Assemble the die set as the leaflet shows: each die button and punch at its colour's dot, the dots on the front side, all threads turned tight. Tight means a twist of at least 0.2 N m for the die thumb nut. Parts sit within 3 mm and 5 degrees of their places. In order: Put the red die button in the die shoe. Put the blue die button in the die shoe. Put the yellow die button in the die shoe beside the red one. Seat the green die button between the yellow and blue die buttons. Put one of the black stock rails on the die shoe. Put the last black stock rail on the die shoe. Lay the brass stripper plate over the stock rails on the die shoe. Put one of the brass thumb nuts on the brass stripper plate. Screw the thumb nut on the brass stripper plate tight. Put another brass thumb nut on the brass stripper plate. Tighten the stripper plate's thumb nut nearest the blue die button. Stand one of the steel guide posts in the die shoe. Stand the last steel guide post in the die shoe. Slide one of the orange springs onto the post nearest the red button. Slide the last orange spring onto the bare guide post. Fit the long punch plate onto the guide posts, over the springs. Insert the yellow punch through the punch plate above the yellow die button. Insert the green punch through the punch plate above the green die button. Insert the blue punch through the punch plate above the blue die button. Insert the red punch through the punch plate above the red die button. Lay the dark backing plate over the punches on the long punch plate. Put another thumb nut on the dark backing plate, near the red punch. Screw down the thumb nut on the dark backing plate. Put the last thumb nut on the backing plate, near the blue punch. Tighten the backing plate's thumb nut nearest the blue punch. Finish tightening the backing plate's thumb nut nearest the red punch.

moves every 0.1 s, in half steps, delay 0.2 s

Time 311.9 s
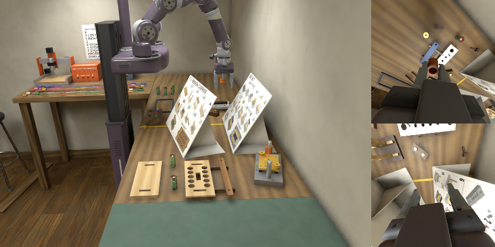C522 R546608635500600499597500526071e512492620 L550609701501600499545499410029e515492696

R495546582502422499500 L450506619
R494550580502424499500 L449508614
R494552580502422499500 L455506602
R496552581502422499500 L462504586
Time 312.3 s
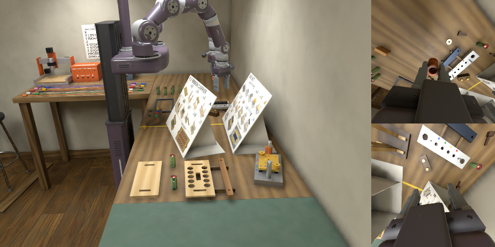C522 R546618653500600499566501575071e512503632 L540610726501600499545499410029e510492713

R495552576503426500500 L473502561
R496552571503430500500 L480500542
R498556554502446499500 L490498519
R498560535503464497500 L495498504
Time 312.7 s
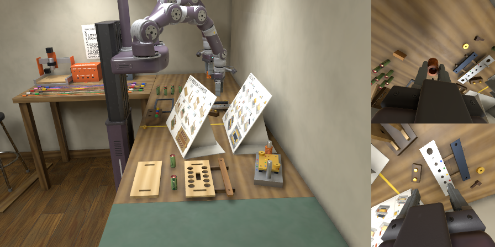C522 R545629670499600499516501599071e510518642 L534611741500600500545500411029e505493722

R498550517504482499500
R499534506503492500500
R498522501502498499500
R500514500
